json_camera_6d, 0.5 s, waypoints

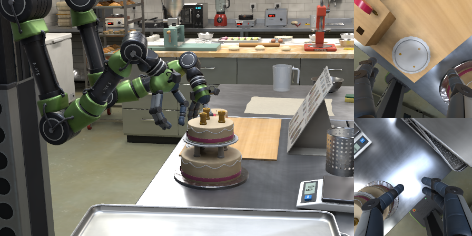R -10 11 1522, 23 97 -2, -79 18 -58, 36, tips 0 -27 145, 12 26 147, -12 26 146. L 96 23 2044, 7 96 29, 45 23 -86, 126, tips 0 80 143, 12 -79 144, -12 -79 144. Base. Camera 656, -2 -97 -26
{"right": {"position": [-0.010, 0.011, 1.522], "rotation": [0.565, -0.151, -0.811, -0.792, 0.176, -0.585], "gripper": 0.036, "thumb": [0.000, -0.027, 0.145], "index": [0.012, 0.026, 0.147], "middle": [-0.012, 0.026, 0.146]}, "left": {"position": [0.096, 0.023, 2.044], "rotation": [0.889, -0.188, 0.418, 0.453, 0.229, -0.862], "gripper": 0.126, "thumb": [0.000, 0.080, 0.143], "index": [0.012, -0.079, 0.144], "middle": [-0.012, -0.079, 0.144]}, "base": [0.000, 0.000, 0.000]}

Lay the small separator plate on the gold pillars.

{"right": {"position": [-0.010, 0.011, 1.522], "rotation": [0.565, -0.151, -0.811, -0.792, 0.176, -0.585], "gripper": 0.037, "thumb": [0.000, -0.027, 0.145], "index": [0.012, 0.026, 0.147], "middle": [-0.012, 0.026, 0.147]}, "left": {"position": [0.098, 0.101, 2.071], "rotation": [0.887, -0.174, 0.429, 0.460, 0.226, -0.859], "gripper": 0.126, "thumb": [0.000, 0.080, 0.142], "index": [0.012, -0.080, 0.144], "middle": [-0.012, -0.079, 0.144]}, "base": [0.000, 0.000, 0.000]}
